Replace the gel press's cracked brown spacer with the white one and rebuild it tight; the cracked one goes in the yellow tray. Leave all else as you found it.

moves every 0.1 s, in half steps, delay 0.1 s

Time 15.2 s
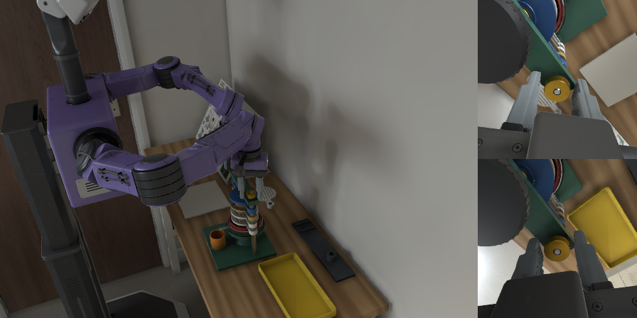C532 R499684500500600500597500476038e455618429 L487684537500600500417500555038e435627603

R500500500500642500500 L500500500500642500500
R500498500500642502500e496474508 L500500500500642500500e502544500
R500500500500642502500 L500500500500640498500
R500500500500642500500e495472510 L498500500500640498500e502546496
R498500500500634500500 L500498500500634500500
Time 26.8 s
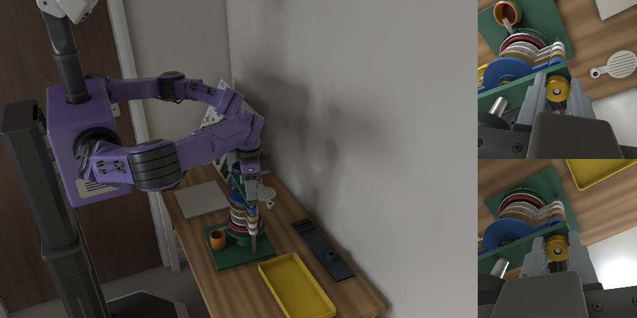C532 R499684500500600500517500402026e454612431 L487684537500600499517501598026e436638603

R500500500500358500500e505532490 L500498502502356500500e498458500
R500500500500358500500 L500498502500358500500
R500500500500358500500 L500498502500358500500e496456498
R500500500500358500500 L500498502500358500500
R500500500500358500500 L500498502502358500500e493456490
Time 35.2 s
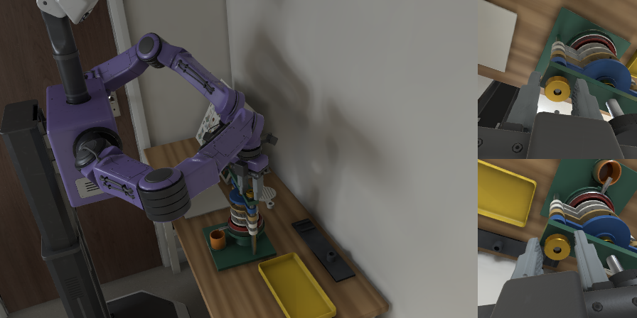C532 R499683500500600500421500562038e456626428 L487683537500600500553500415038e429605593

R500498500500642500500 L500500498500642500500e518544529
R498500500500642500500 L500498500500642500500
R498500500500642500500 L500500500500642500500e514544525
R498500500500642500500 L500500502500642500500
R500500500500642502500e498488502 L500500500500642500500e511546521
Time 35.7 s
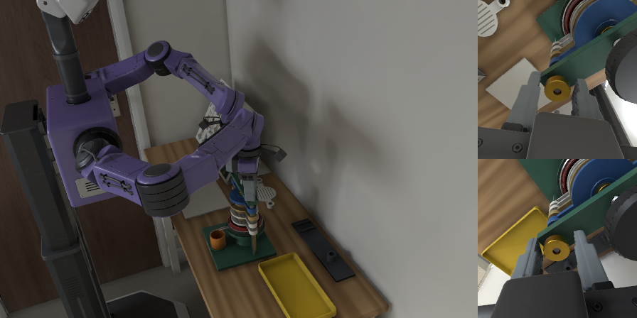C532 R499683500500600500523500597038e456624428 L487683537500600500445500417038e432614599

R500500500500642502500 L500500500500642500500
R500500500500642502500 L500500500500640500500e509546515
R500498500498642500500 L500500500500640500500
R500498500498642500500 L500500500500642500500e507548512
R500498500498642500500e498482504 L500500500500642500500
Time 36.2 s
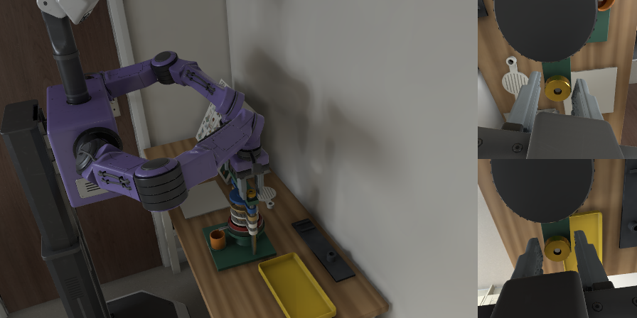C532 R499683500500600500596500528038e455620428 L487683537500600500400500506038e435623602

R500500500500642500500 L500500500498642500500
R500500500500642500500 L500500500500642500500e502544506
R500500500500642500500 L500500500500642500500
R500500500500642500500 L498500500500642498500e504548500
R498500500500642500500e494472508 L500500500500640500500
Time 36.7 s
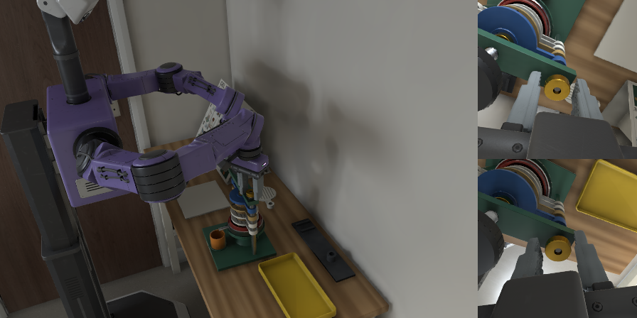C532 R499683500500600500579500439038e455616430 L487683537500600500446500584038e436633603

R498500500500642500500 L498500500500640500500
R498500500500634502500e495472512 L500500500500634500500
R500498500500596502500 L500500500500596500500
R500498500500542500480 L500500500500544500480
R500500500500470500500 L500500500500470500500e498494504
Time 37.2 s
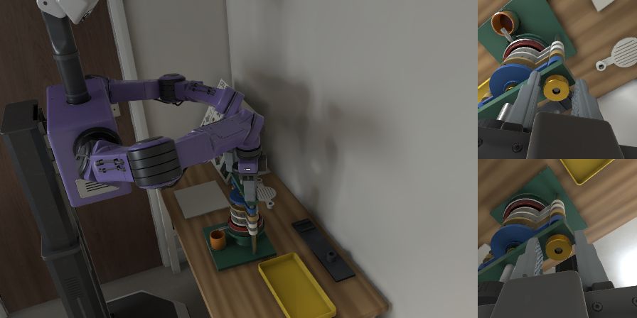C532 R499683500500600500483500401038e453609432 L487683537500600500549500587038e436641602

R500500500500412500500 L500500502500412500500
R500500502500376500500e507534488 L500500502500376500500e500464508
R500500502502362500500 L500500502500362500500
R500500502500358500500 L500500502500358500500e500458502
R500500502500358500500 L500500502500358500500
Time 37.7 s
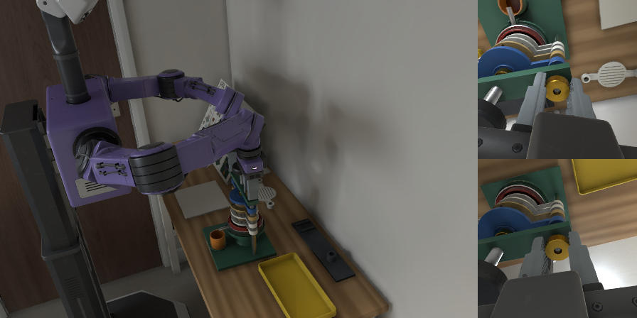C532 R499683500500600500537500407027e454613430 L487683537500600500497500600026e436637603

R500500502502358500500 L500500502500358500500e496462502
R500500502502358500500 L500500502500358500500
R500500502502358500500 L500500502500358500500e494458498
R500500502502358500500 L500500502500358500500
R500500502500358500500e504524494 L500500502502358500500e491456491
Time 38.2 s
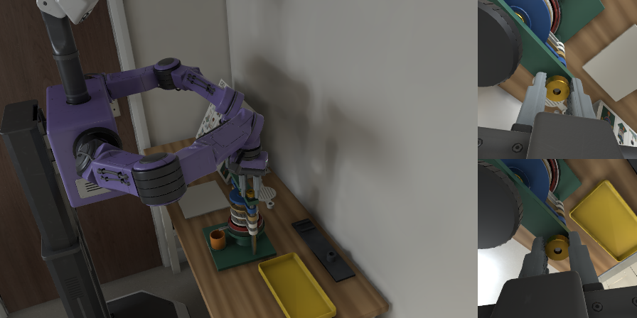C532 R499683500500600500597500475027e455618429 L487683537500600500417500556026e435627603

R500500502500358500500 L500500502502358500500
R500500502500358500500 L500500502500358500500e493458484
R500502502500358500500 L500500502500358500500
R500502502500358500500 L500500502500358500500e489458483
R500502502502358500500 L500500500500358500500
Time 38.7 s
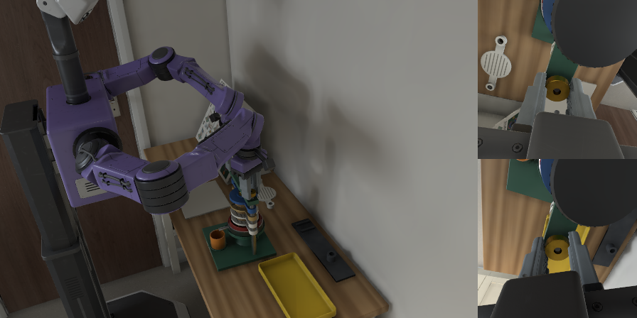C532 R499683500500600500562500579027e456623428 L487683537500600500415500447026e433618601

R500502502502358500500 L500500500500358500500e487460477
R500500502500358500500 L502500500500358500500
R500502502500358500500 L502500502500358500500
R500500502500358500500e502518498 L502500502500360500500e482464471
R500502502502358500500 L500500502500358500500
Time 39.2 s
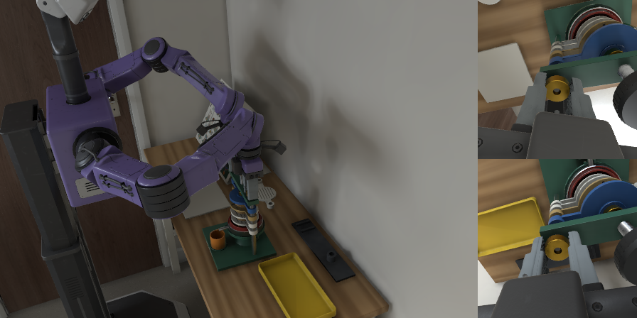C532 R499683500500600500463500593027e456625428 L487683537500600500504500400026e430608595

R500500502500366500500 L500500502500366500500
R500496502500404500500 L500496502500404500500
R500492502500448500500 L500492502
hold
hold
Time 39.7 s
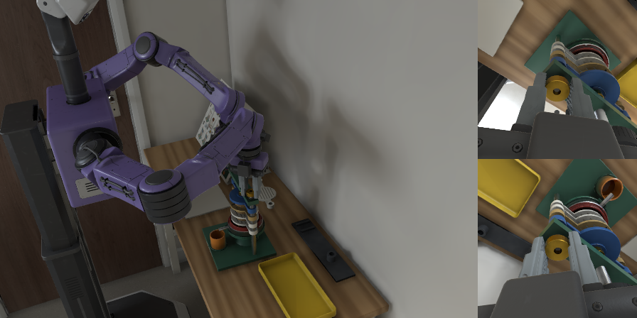C532 R499683500500600500407500536027e456627428 L487683537500600500576500435026e426602589

hold
L500498500500500500500
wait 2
R500482502 L500484502e500498508
R498468500500504500500 L498468500500504500500
R492464498500522500500 L490464499500522500500
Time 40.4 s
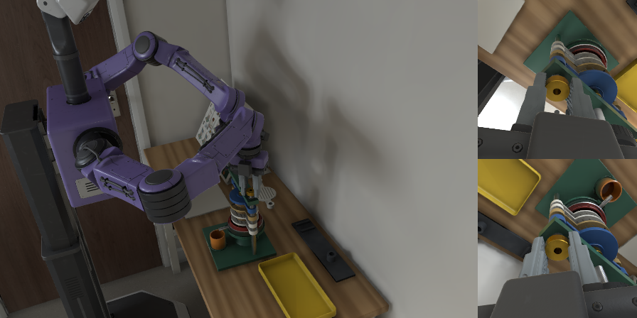C532 R499682500500600500406500534027e456627428 L487682537500600500577500436026e426602590

R482470497500546500500 L478470493500548500500
R467484492500578500500 L461486486500582500500
R457494487500604500500 L449494481500608500500e502504536
R449500485500622502500 L441500478500624500500e509514544
R447502485500630502500 L439502478500632500500e511520543
